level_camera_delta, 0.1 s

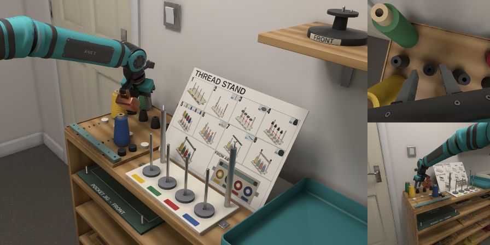R -131 574 1256, 14 93 35, 93 0 -36, 42. Camera 648, 2 46 89, 100 -4 0

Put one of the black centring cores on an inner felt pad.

R500520500500499500500
